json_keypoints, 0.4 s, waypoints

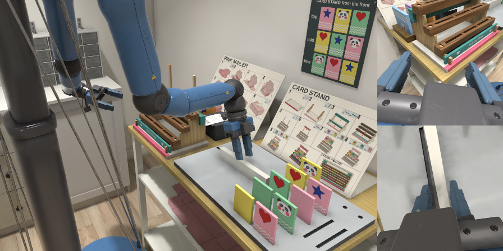R 461 -278 91, -2 -34 -94, -100 7 -1, 33. L 304 376 119, 65 -71 -25, -76 -62 -19, 94. Base. Camera -253 -914 666, 54 72 -44, 80 -61 -1
{"right": {"points": [463.2, -237.6, 204.0, 487.3, -280.1, 91.2, 434.8, -276.5, 90.9]}, "left": {"points": [226.1, 461.7, 149.6, 261.1, 340.4, 108.3, 347.5, 411.4, 129.9]}, "base": [0.0, 0.0, 0.000]}

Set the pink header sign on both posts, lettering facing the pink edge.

{"right": {"points": [462.7, -237.3, 168.6, 486.9, -279.7, 55.8, 434.4, -276.2, 55.5]}, "left": {"points": [226.1, 461.8, 149.6, 261.0, 340.5, 108.3, 347.5, 411.6, 129.9]}}
